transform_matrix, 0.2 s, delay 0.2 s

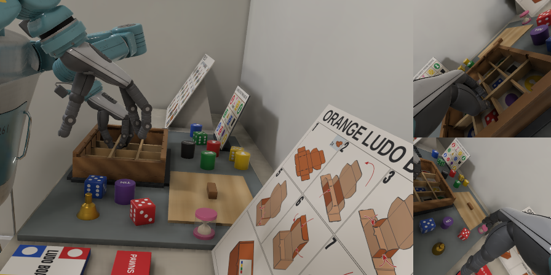R 455 -321 184, 0 0 -100, 94 34 0, 96, tips 15 -12 123, 21 106 124, 4 106 125. L 426 18 51, 6 -2 -100, -100 3 -6, 1, tips 16 -40 124, 21 -56 125, 4 -56 125. Base. Camera 557 -915 347, 10 96 -26, 99 -8 10
right matrix: -0.337 0.941 0.000 0.455 0.941 0.337 0.000 -0.321 0.000 0.000 -1.000 0.184; gripper: 0.096; thumb: 0.015 -0.012 0.123; index: 0.021 0.106 0.124; middle: 0.004 0.106 0.125
left matrix: -0.029 -0.998 0.059 0.426 -0.999 0.028 -0.019 0.018 0.017 -0.059 -0.998 0.051; gripper: 0.001; thumb: 0.016 -0.040 0.124; index: 0.021 -0.056 0.125; middle: 0.004 -0.056 0.125
base: 0.000 0.000 0.000

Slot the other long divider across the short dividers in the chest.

right matrix: -0.337 0.942 0.001 0.455 0.942 0.337 0.000 -0.322 0.000 0.001 -1.000 0.185
left matrix: -0.029 -0.998 0.058 0.426 -0.999 0.028 -0.021 0.017 0.019 -0.059 -0.998 0.045; gripper: 0.000; thumb: 0.018 -0.053 0.119; index: 0.020 -0.046 0.121; middle: 0.004 -0.052 0.123
